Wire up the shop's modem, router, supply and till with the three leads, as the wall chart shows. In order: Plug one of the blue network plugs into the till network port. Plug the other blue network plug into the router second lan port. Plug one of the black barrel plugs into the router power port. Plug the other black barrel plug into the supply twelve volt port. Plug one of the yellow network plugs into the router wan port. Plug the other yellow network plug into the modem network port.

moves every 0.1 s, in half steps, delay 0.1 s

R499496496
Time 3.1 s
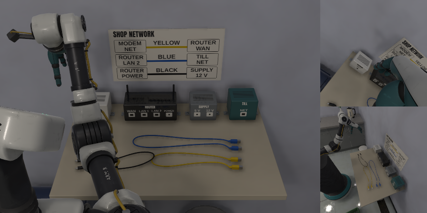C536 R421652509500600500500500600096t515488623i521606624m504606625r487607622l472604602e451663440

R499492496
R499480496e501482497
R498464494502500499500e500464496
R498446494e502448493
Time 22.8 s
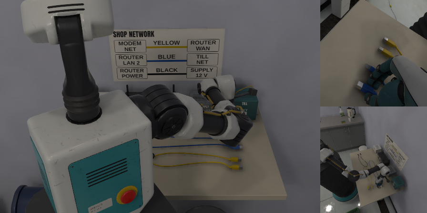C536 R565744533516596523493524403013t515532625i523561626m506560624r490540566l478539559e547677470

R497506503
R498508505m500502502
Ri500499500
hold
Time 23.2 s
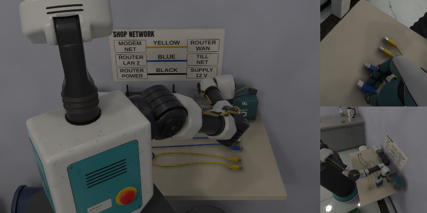C536 R565744533516596522493524403012t515533625i523561626m506559625r490540566l478539559e545677471

Rt500503500m500503502
Rt500503499
Rm500504502
Rt500507498i500498499m500501501
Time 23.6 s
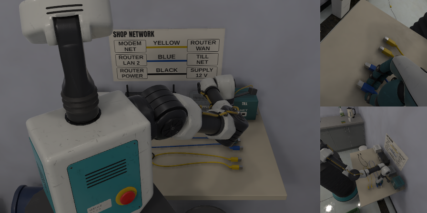C536 R565744533516596522493524403012t515533625i524560626m506559624r490540566l478539559e545677471

Rt501516496i499493498m500496499r500500498l501500499
Rt503524491i498489496m499491496r500500497l501500497
Rt503527489i498487495m499489495r500500497
Rr500500497l501500497
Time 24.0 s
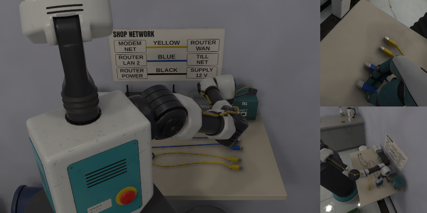C536 R565744533516596522493524403008t515536624i524559625m506558624r490540563l479539557e545677471

Rr500500497
Rm500490496r500500497l500500498
hold
Rr500501497l500500498
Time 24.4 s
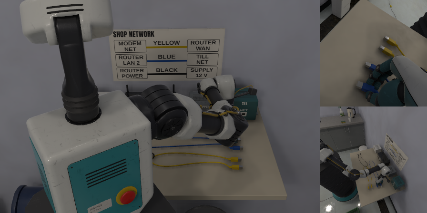C536 R565744533516596522493524403007t514536624i524559625m506558624r490540560l479539554e545677471

hold
R497504499r500501498l500501498
R497498499
R497490499r499501499
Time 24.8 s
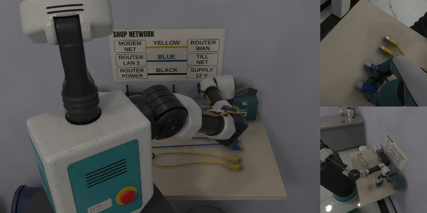C536 R565744533516596523493524403007t514536624i524559625m506558624r490541557l479540552e545677471

R497482499
R497472497t503522491i497489496m500491496r500501499l500501499
R497464497t503517494i498491497m500493497r500501499
R499466496l500501499
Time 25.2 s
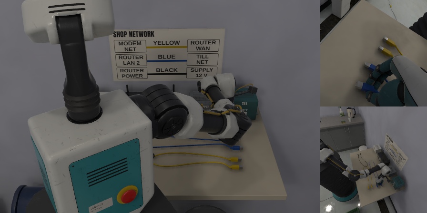C536 R565741534516596523493524403007t514536624i524559625m506558624r490542557l478541551e549675470

Rr500501499
R497492497
hold
hold
R500480496504500500500
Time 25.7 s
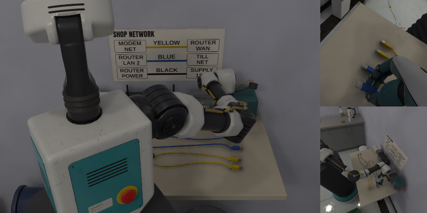C536 R565738534516596523493524403008t515536624i524559625m506558624r490543556l478542551e550673470

R499464492509502501500
R491464471504502499500t503519493m499492496
R485476450496502500500t504521492i497489496m499491496
R493484445494500500500t504523490i497488495m499490495
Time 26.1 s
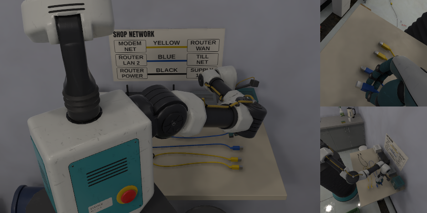C536 R564733530517595525492527404008t515536624i524559625m506558624r490543556l478542551e561661465

R507486457496498501500t504524490i497487495m500489495
R507492474
R502494489
Rt503522492i498488496m499490496
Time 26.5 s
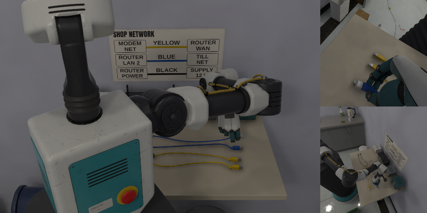C536 R565732523516596523493525403007t515536624i523559625m507558624r490543556l478542551e566646466

Rt503517494i498491497m499492497
hold
B500499496
B500498483
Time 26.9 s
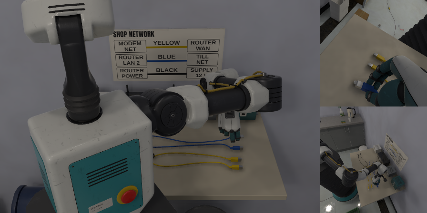C536 R565732523516596523493524403008t515536624i523559625m506558624r490543556l478542551e566645466

B501496467
B501494459
B501495464
B500497480
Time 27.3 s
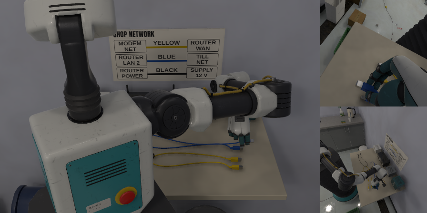C536 R579732513518596521483524404008t515536624i523559625m506558624r490543556l478542551e574646456

hold
hold
hold
hold
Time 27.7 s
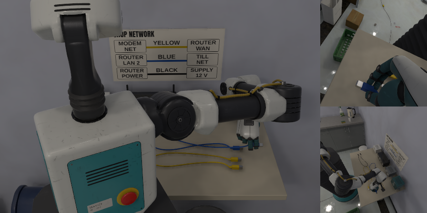C536 R580732512518596521482524405008t515536624i523559625m506558624r490543556l478542551e575645455

Rt502517494
hold
R499496496
hold
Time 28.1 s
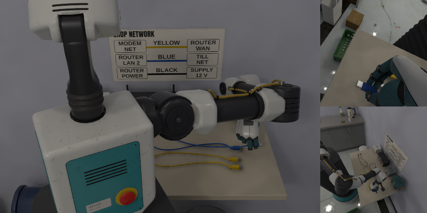C536 R580732512518596521482524405008t515536624i523559625m506558624r490543556l478542551e575645455

hold
R496496500502506499500
R494496502503516497500
R492496507506526493500
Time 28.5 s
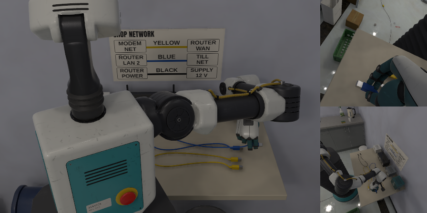C536 R579732512519596521480525405008t515536624i523559625m506558624r490543556l478542551e574646455

R490498513510534492500
R485498517512544491500
R482498520513552490500
R482498524515560488500t501516494m500492496
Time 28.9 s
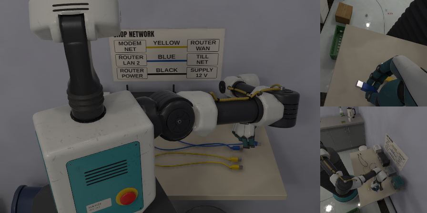C536 R578732515530593520457532415008t515536624i523559625m506558624r490543556l478542551e573651454

R483498528516564487500
R481500529516566487500
R483498528516566487500
R482498526516564487500t502518494i499490497
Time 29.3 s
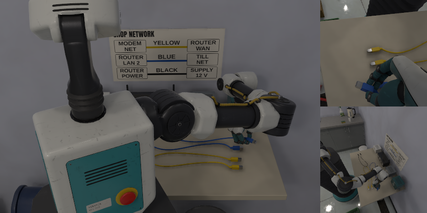C536 R575732521546588513429545446008t514536624i523559625m506558624r490543556l478542551e571658455

R484496525517564489500t501517494i499491497
R486496525519566488500
R488496524520566490500
R488496524520564490500
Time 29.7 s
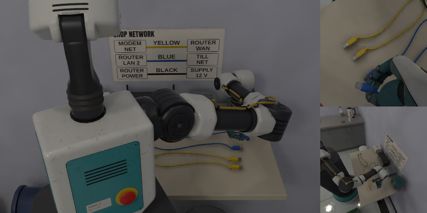C536 R573732526556583499418556488008t514536624i523558625m506558624r490543556l478542551e569661455

R490494523520564492500
R491494521520566492500
R492492518520566492500
R492494518523564493500
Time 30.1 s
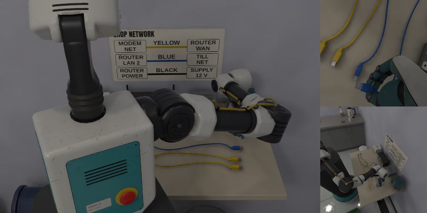C536 R572732530557581484426559533008t514536624i523558625m506558624r490543556l478542551e569661455

R494492517523564493500
R497492514523564493500
R497492514524564495500t503517494
R498492511526564496500
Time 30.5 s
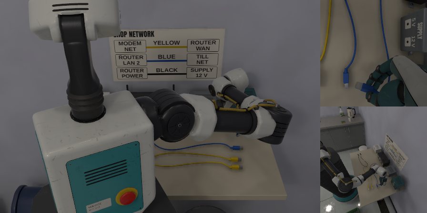C536 R571731533550582472452553570008t514536624i523558625m506558624r490543556l478542551e570661453

R497492510526564496500
R498492507526564496500
R498494507527564498500
R501494504530562499500
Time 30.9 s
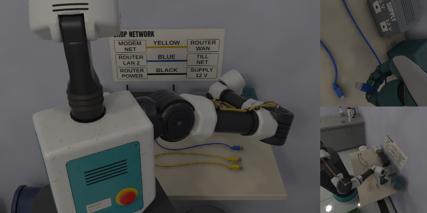C536 R570730535539586468491538592008t514535624i523558625m506558624r490543556l478542551e571662451

R503496501530562499500
R504498499532560500500
R506500498533562502500t503518494m499491496
R508500493535560501500t503517495m499492496
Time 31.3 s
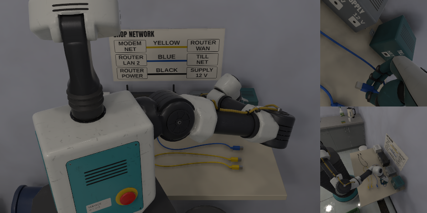C536 R571730536525593474531518593008t514535624i523558625m506558624r490543556l478542551e571662448

R509500490536560503500
R510502487536558505500t503517494
R513504489537556507500
R514506486540556508500
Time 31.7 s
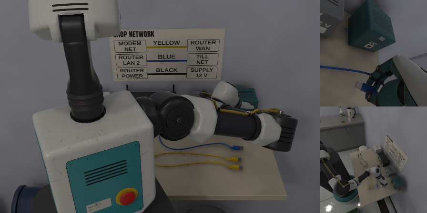C536 R573731535514598490567498575008t514535625i523558625m506558624r490543556l478542551e572663445

R516506487542554509500t502520493m500493497
R517506489543552511500
R518506491544552513500
R517506495544550515500
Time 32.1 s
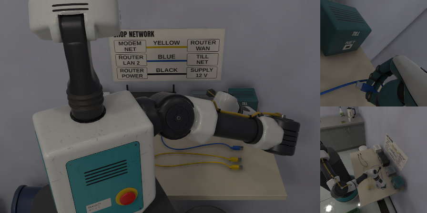C536 R576733534508599515590487542007t514536625i523559625m506558624r490543556l478542551e573664441

R518506497546550514500
R517506500544546515500
R515506500540542514500
R513506501535534512500
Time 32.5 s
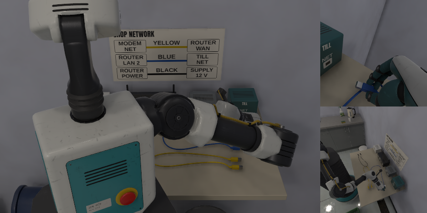C536 R580735534507590542599489506007t514536625i523559625m506558624r490543556l478542551e570671437

R511504502529528508500
R507504502522520506500
R503500501515514505500
R500498500
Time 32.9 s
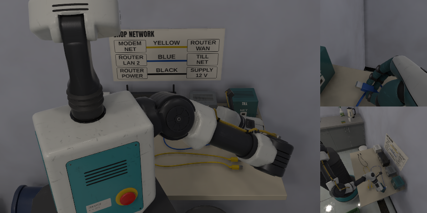C536 R582736535511582557599496487007t514536625i523559625m506558624r490543556l478542551e567676436

R498496501503502501500
hold
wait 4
R498498501
R499498503
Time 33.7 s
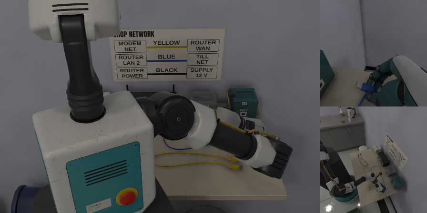C536 R583736536511580558599498485007t514536625i523559625m506558624r490543556l478542551e567676436

hold
hold
hold
R494498517
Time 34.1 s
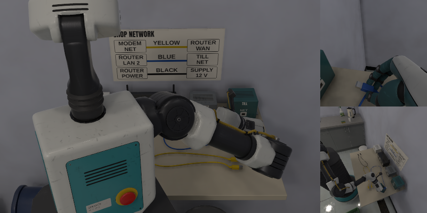C536 R583736536511581558599498485007t514536625i523559625m506558624r490543556l478542551e567676436

R490498536
R488498546
R490498540500498500500
R492498524
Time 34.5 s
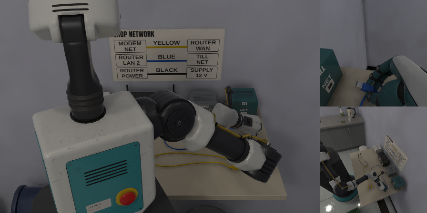C536 R581737544510581558599498485007t514536625i523559625m506558624r490543556l478542551e560684441

R497496508500500500500
hold
hold
hold
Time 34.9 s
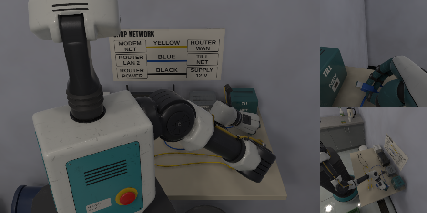C536 R581737545510581558599498485007t514536625i523559625m506558624r490543556l478542551e559684441

hold
R498496505494500500500
R497496510487500501500
R498496516481500501500
R499496520475500501500
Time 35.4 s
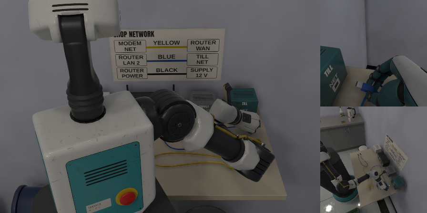C536 R581737546510584554599498485007t514536624i523559625m506558625r490543556l478542551e557685445

R499494524470500501500
R498496527468500502500
R497496525468500502500
R495496521472502500500t503519493
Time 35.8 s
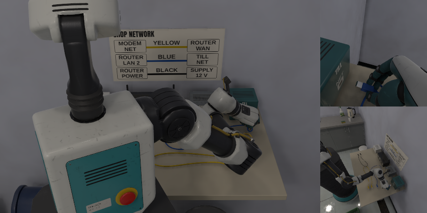C536 R581737551508594533599496486007t514536624i523559625m506558625r490543556l478542551e547687457

R498496516478502500500
R497498510485500500500
R498496505
R497496499497500499500
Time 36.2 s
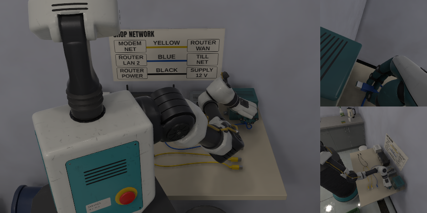C536 R581737553508597521599494487007t514536624i523559625m506558624r490543556l478542551e540687465

hold
hold
hold
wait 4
R500494504499500503500
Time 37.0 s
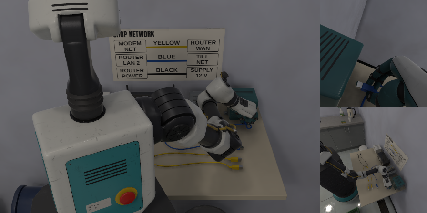C536 R581737553509597521599494487007t514536624i523559625m506558625r490543556l478542551e540687465

R501494513
R500494517
R498496516498500501500
R498496511
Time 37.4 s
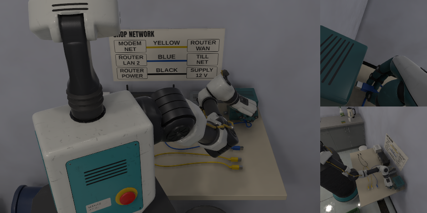C536 R581737556507598520599495487007t514536624i523559625m506558625r490543556l478542551e537686469

R498496507
R498496505
R498494505
R496494506t503520493i499490497
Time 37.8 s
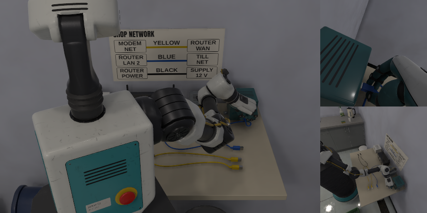C536 R581737557507598519599495486007t514536624i523559625m506558625r490543556l478542551e535685472

R498494505502500499500t504523491i498489496m500491496
Rt504525489i498488495m500489495
Rt504526489i498487495
hold
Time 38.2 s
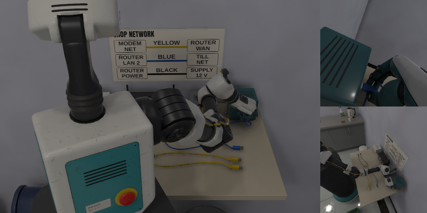C536 R581737557507598519599495486007t513537624i524559625m506558625r490543556l478542551e535685472

R496494501
R497494493
R495494483
R496496474t504524490i497488496m499489495
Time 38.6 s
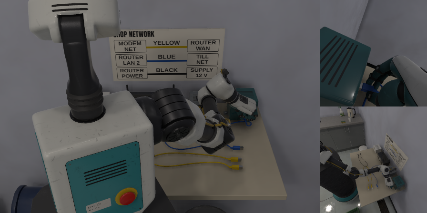C536 R581737556507598520599495486007t514537624i524559625m507559625r490543556l478542551e537686470

R494496474t503519493i498491497m499492497
hold
hold
Rm500491496
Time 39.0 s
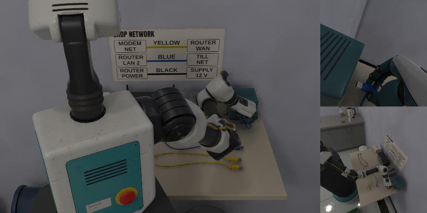C536 R580737553507598520599495486007t514537624i524559626m506559625r490543556l478542551e540687466

R499496498
hold
R499496503500504500500
R499498509498506501500
R498498516498506501500
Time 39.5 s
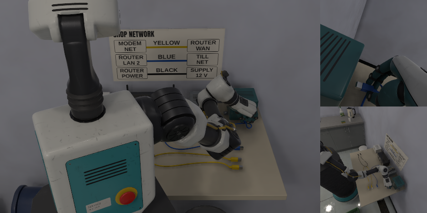C536 R581737554508598520599495485007t514537624i524559626m507559625r490543556l478542551e538686468

R498498516498506501500
R496496512
R497494508
R498494505
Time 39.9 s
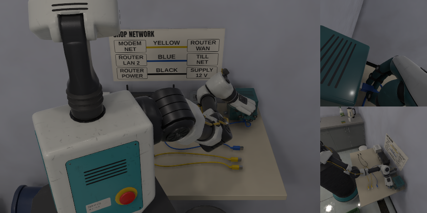C536 R580737557508598518598496482007t514537624i524559626m507559625r490543556l478542551e534684473

R498496505t503520493i498490497
R496496506t504523491i497489496m499489495
Rt505525489i497488495m499488494
Rt505526489i497487495m499487494
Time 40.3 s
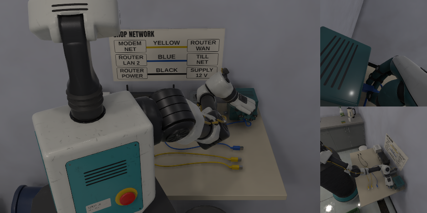C536 R581737558508598518598496481007t512537624i524559626m506559625r490543556l478542551e532684475

hold
hold
R496494506498500505500
R496492506497500508500
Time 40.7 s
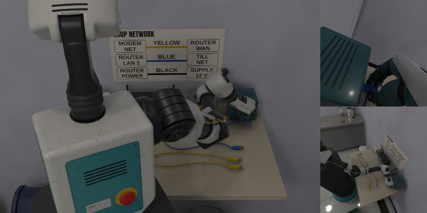C536 R581737558508598517598496481007t512537624i523559626m506559625r490543556l478542551e532683476

R496490506493500503500
R494490507492498495500
R494492507495498487500
R493496505503498481500
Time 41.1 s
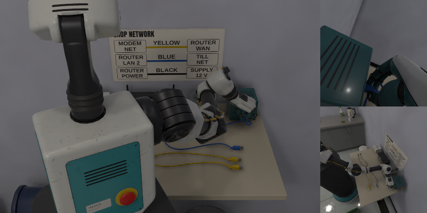C536 R581737558509599511598493482007t512537624i523559626m506559625r490543556l478542551e529681479

R494500502511500483500
R496502501515498488500
R496502501516498496500
R496502501515498505500
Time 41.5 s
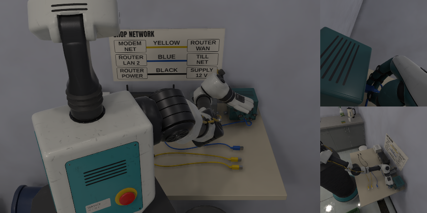C536 R581738558517597517597486482007t512537624i523558626m506560625r490543556l478542551e530685475

R496500501513498512500
R497496503509498518500
R496492506500500517500
R496490506494500513500
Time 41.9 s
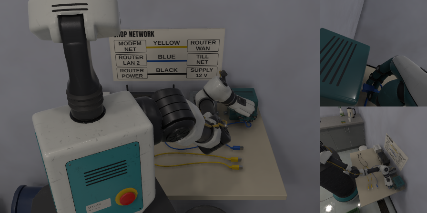C536 R581738558509597524598496481007t512537624i523558626m506560626r490543556l478542551e534685472

R494490507493500503500
R494490507492498497500
R493492505496498495500
hold
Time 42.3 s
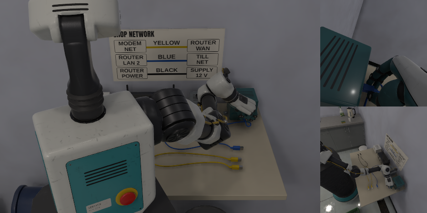C536 R581737558507598517598496481007t512538624i523559626m506560626r490543556l478542551e532684475

hold
R496496495
R495496483
R499496475
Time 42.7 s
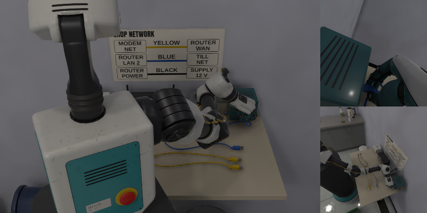C536 R580737557508598518598496482007t512537624i523559626m506559625r490543556l478542551e534685473

R502496471t505519493i499490497m499490496
R501494480
hold
hold
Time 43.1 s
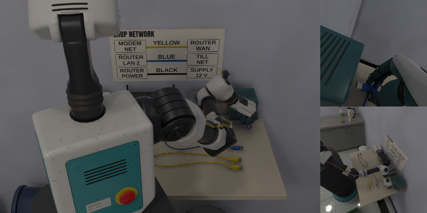C536 R581737553508598518598496482007t513537624i525559626m506559626r490543556l478542551e538686468

hold
R498496507498502501500
R499496513498506501500
R496496517
